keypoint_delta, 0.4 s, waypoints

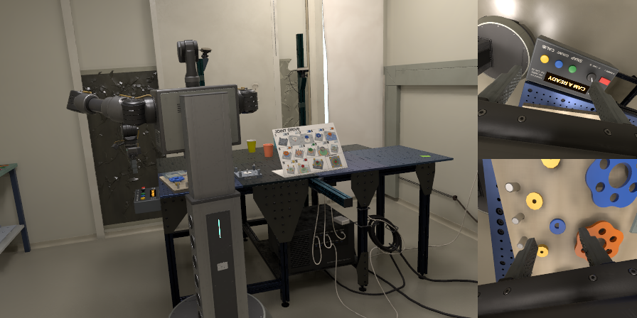R -291 494 2112, 0 100 0, -62 0 79, 63. L -582 425 1967, 0 100 0, -36 0 93, 102. Base. Camera 574, -1 20 98, 100 7 0

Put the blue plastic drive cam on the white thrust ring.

R500550500488501518514500485 L500500500 B500500500
